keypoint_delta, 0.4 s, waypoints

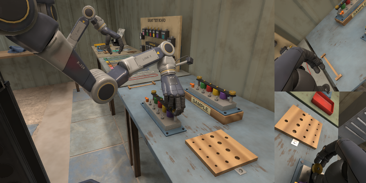R 134 340 563, 0 100 0, 17 0 -99, 17, tips 14 30 125, 24 62 125, 6 62 125, -10 43 56, -22 42 51. L -138 172 963, 0 100 0, -99 0 -16, 32, tips 15 -23 124, 23 -71 126, 6 -70 125, -10 -41 66, -21 -39 59. Base. Camera 425, -2 41 91, 100 5 0

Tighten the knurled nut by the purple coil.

R500500499489500504512500497t500496500i500504500m500504500r500499500l501500500 L500499500495500498504500499t500500500i500499500m500499500r500500500l500500500 B500500500
